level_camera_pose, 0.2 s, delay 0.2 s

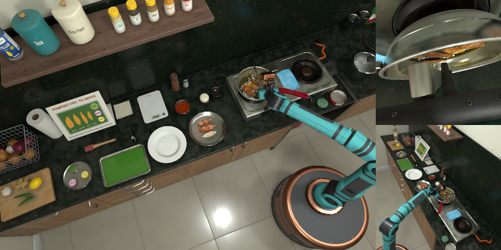R 378 1308 798, -14 61 78, -99 0 -17, 12. Base. Camera 1498, -5 92 39, 100 6 0
R595827449486561578401500483012 B500500500

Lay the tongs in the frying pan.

R595819449487565575401500483050
